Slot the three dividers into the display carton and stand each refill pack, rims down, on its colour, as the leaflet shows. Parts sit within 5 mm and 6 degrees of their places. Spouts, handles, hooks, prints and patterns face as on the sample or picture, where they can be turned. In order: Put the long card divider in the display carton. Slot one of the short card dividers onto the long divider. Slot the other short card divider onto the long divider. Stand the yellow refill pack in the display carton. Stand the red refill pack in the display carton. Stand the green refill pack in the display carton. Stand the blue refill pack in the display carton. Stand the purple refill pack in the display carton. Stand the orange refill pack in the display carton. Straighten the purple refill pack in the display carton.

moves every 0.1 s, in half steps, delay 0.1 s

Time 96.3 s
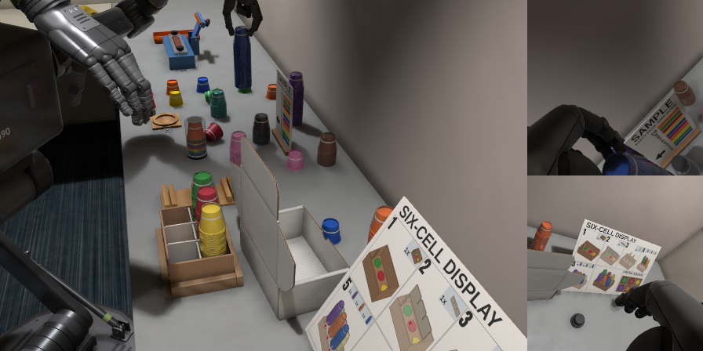C532 R447576420500600500594500465096t515488623i521606624m504606625r487607622l472604602e378572382 L486606594501600501400501500033t515480625i523432625m506432625r490458556l478458551e410604630

L455516367498516501500
L455514367498518501500
L456514368498518501500
L457514370498516501500e538448477
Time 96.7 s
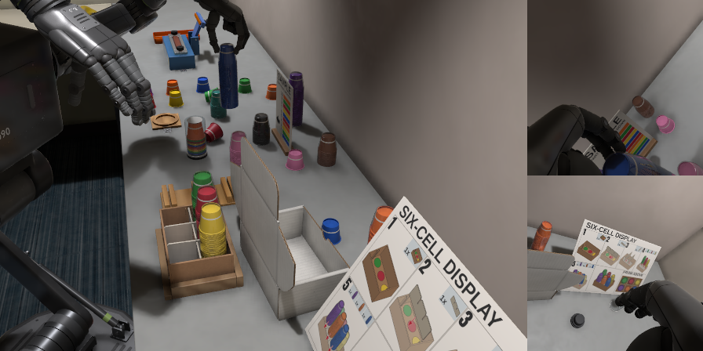C532 R447576420500600500594500465096t515488623i521606624m504606625r487607622l472604602e378572382 L478609569501600501401501511033t515480625i523432625m506432625r490458556l478458551e415598628

L456514368498516501500e545436470
L455512371498516501500e550428460
L455514371500516500500e556426451
L456514368500518500500e561418436
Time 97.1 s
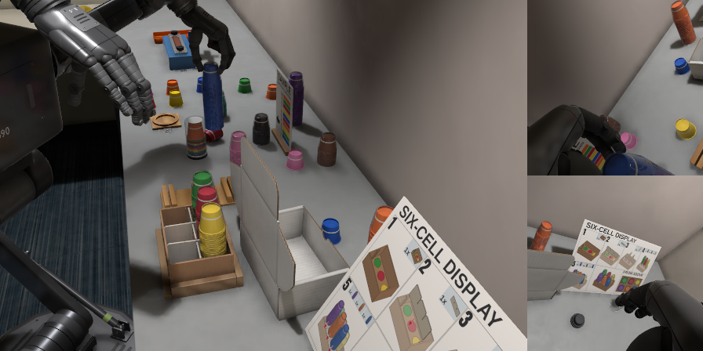C532 R447576420500600500594500465096t515488623i521606624m504606625r487607622l472604602e378572382 L470612547500600500402500521033t515480625i523432625m506432625r490458556l478458551e422588623

L457514370498518501500e561418421
L455514371498516501500e560420410
L454514370497516499500e560426395
L454512370497518499500e556436386
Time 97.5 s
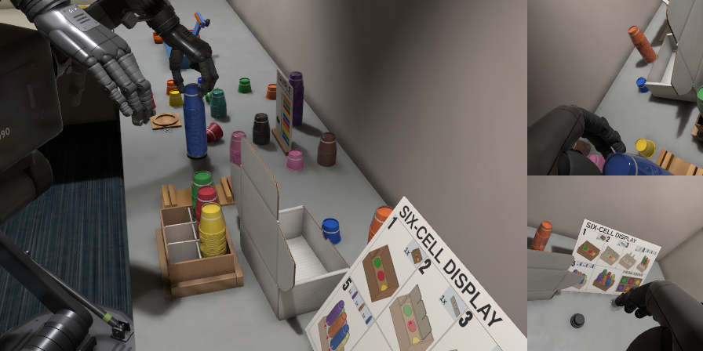C532 R447576420500600500594500465096t515488623i521606624m504606625r487607622l472604602e378572382 L462616521500600501405500532033t515480625i523432625m506432625r490458556l478458551e434572608

L455514371498518501500e551444377
L458512372500516500500e543452370
L458512372500516500500e535460364
L466514369498516501500e528476366
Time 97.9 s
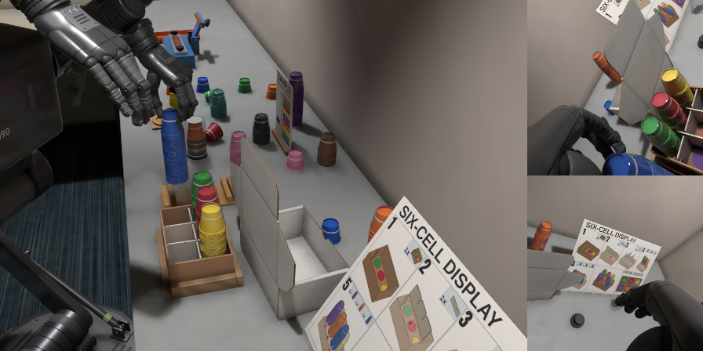C532 R447576420500600500594500465096t515488623i521606624m504606625r487607622l472604602e378572382 L452619492500600501410500544033t515480625i523432625m506432625r490458556l478458551e446558577

L477512369497518499500e522490367
L500512370497518499500e517504378
L524510374499516498500e515516389
L545510391499514498500e515526413
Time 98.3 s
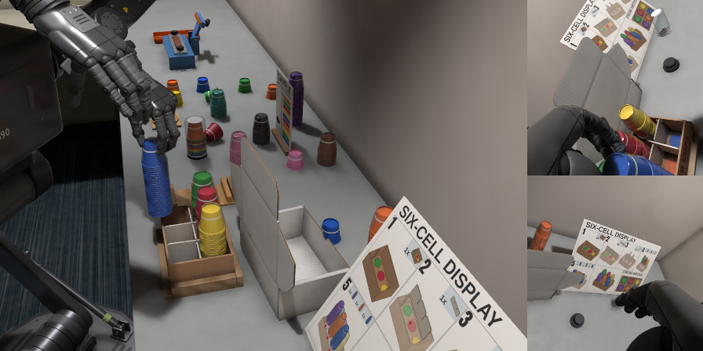C532 R447576420500600500594500465096t515488623i521606624m504606625r487607622l472604602e378572382 L449621469500600501415500553033t515480625i523432625m506432625r490458556l478458551e449556557

L556506415497514499500e514530438
L556502443497510499500e512526463
L547498469497508499500e508520480
L532498486
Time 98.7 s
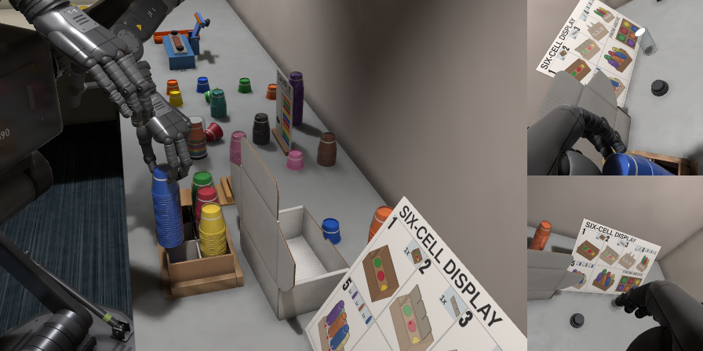C532 R447576420500600500594500465096t515488623i521606624m504606625r487607622l472604602e378572382 L459624449500600501421499561033t515480625i523432625m506432625r490458556l478458551e452562542

hold
hold
hold
hold
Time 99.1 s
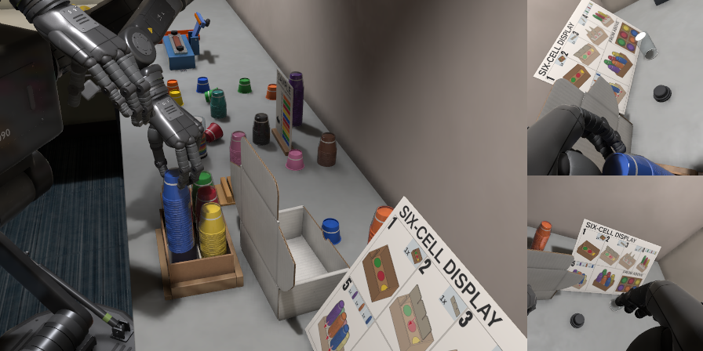C532 R447576420500600500594500465096t515488623i521606624m504606625r487607622l472604602e378572382 L462624448500600500421500562033t515480625i523432625m506432625r490458556l478458551e452563542

hold
hold
L500496507
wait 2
L498498504
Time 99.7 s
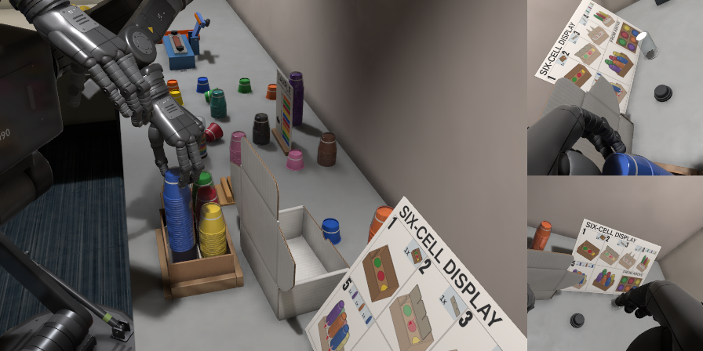C532 R447576420500600500594500465096t515488623i521606624m504606625r487607622l472604602e378572382 L462623449500600500421500562033t515480625i523432625m506432625r490458556l478458551e452563543

hold
hold
L499508503
L499518503501500502500
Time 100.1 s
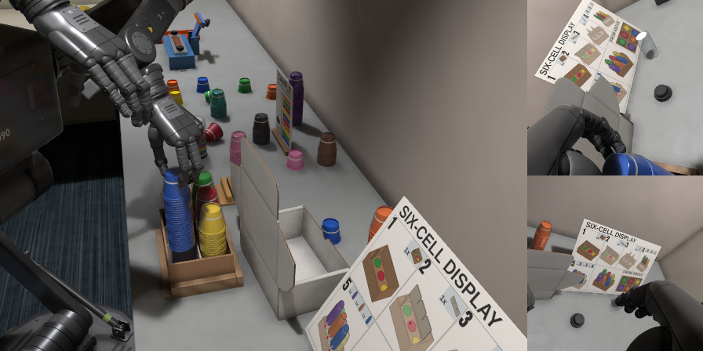C532 R447576420500600500594500465096t515488623i521606624m504606625r487607622l472604602e378572382 L462624449500600500421500562033t515480625i523432625m506432625r490458556l478458551e453563543

L499522503
L498518501
L497518502
L498516504
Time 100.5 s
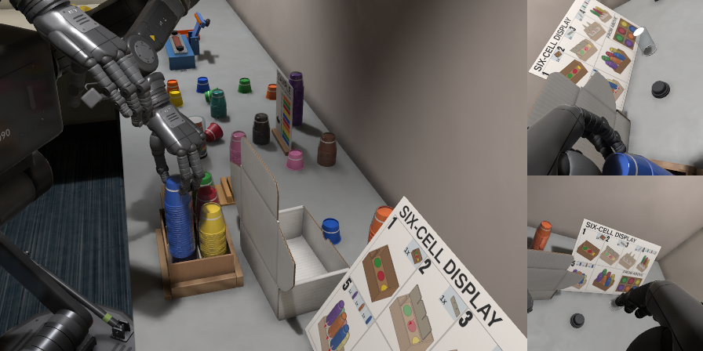C532 R447576420500600500594500465096t515488623i521606624m504606625r487607622l472604602e378572382 L462629449499600501421499562033t515480625i523432625m506432625r490458556l478458551e454565542

L499510503
L499502503
hold
hold
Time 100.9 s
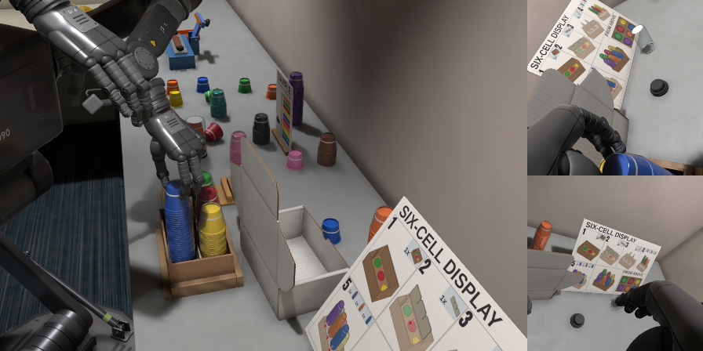C532 R447576420500600500594500465096t515488623i521606624m504606625r487607622l472604602e378572382 L462630449499600500421499562033t515480625i523432625m506432625r490458556l478458551e454566542

L499516503
L499536503
L499556503e508522487
L498560501
L499550503
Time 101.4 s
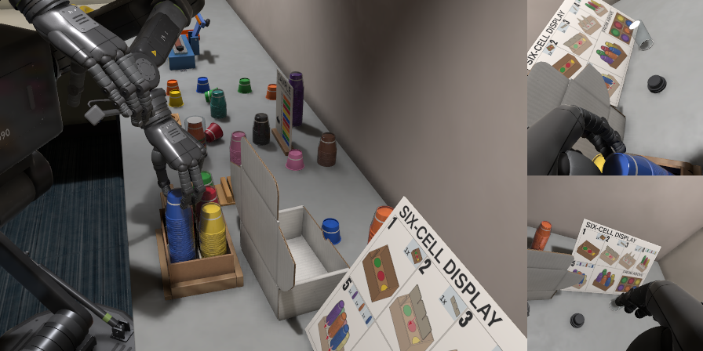C532 R447576420500600500594500465096t515488623i521606624m504606625r487607622l472604602e378572382 L462636449499600501421499562033t515480625i523432625m506432625r490458556l478458551e455569541

L497538502
L498524504
L498514504
L499504503
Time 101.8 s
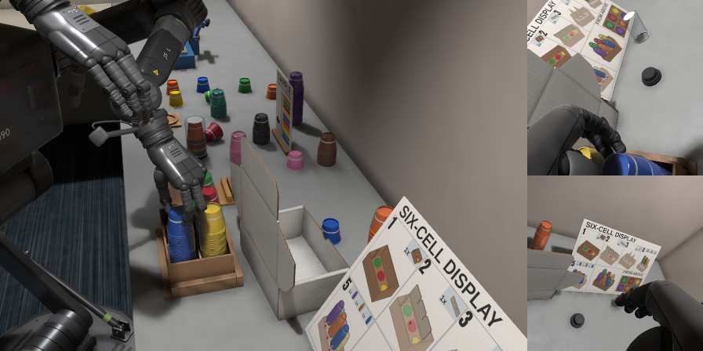C532 R447576420500600500594500465096t515488623i521606624m504606625r487607622l472604602e378572382 L462646449499600501421499562033t515480625i523432625m506432625r490458556l478458551e457573539

hold
hold
L499496503t500495499i500502499m500502499
L499492503t500499500i500500501m500501500
L499480503t500501500i500499500m500499500
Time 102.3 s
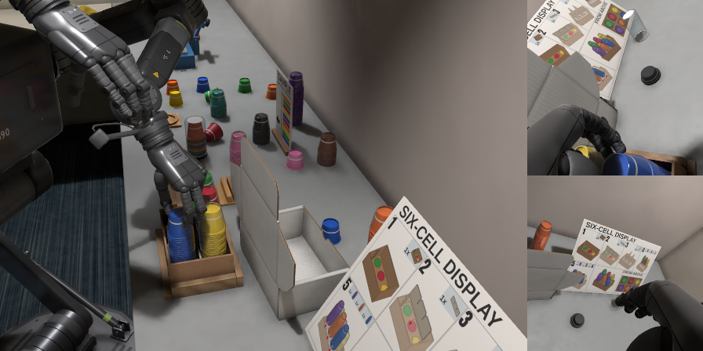C532 R447576420500600500594500465096t515488623i521606624m504606625r487607622l472604602e378572382 L462646449499600501421499562034t515481625i524431626m506432625r490458556l478458551e457573539

L497466507t500502500i500498500m500498500
L496454527499498498500t500502500m500498500e492472524
L494450552499496498500t500503500i500497500m500497500e491464547
L492458592500492500500t500507500i500490500m500490500r500500503l501502502e493468584
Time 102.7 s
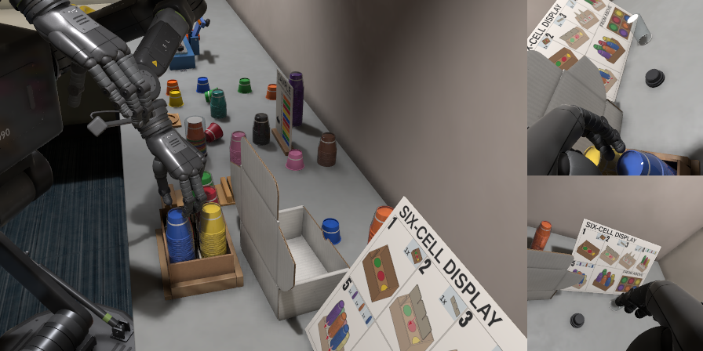C532 R447576419500600500594500465096t515488623i521606624m504606625r487607622l472604602e378572382 L462638453500600500420500561039t515483625i524429626m506429626r490458556l478458551e455568544

L488470623500490500500t500511500i500486500m500485500r500501503l500501502e492478611
L488480640500490500500t500510500i500487500m500486500r500501507l500501504e487486629
L490484644501490502500t500505500l500501503e479498631
L499486643501490502500l501502504e470506640
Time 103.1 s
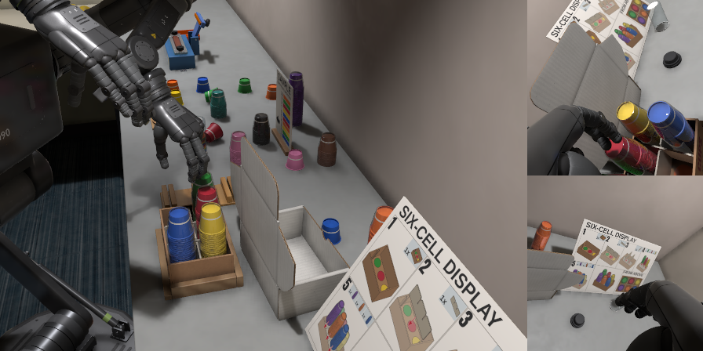C532 R447576420500600500594500465096t515488623i521606624m504606625r487607622l472604602e378572382 L460634475500600500417500556065t515494625i524414626m506414626r490459561l478459554e454565562

L508486639501490502500r500500502l501501503e460518642
L521486640502490499500r500500502l501501504e449532644
L530486639502488499500l500500502e440548641
L541486634503490501500r500500501e433558631
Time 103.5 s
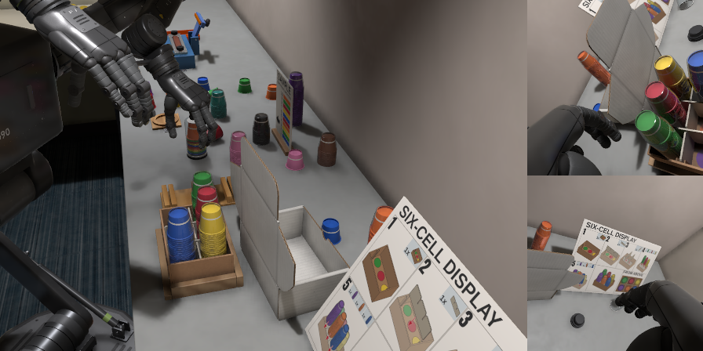C532 R447576420500600500594500465096t515488623i521606624m504606625r487607622l472604602e378572382 L462631502500600500413500550067t515494625i524413626m506412626r490459565l479461559e447569590

L550486630501490502500e428564615
L558486627500490500500l501500501
L563486624502490499500
L566486622502488499500
